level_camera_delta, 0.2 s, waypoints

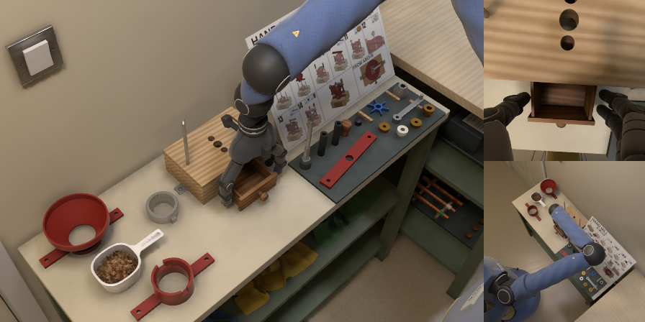R 24 1054 800, -1 100 0, 74 0 67, 123, tips 0 -74 177, 15 72 178, -15 72 178. Base. Camera 1095, 0 78 63, 100 0 0

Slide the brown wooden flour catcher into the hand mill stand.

R524499473500500500501t500500500i500500500m500500500 B500500500
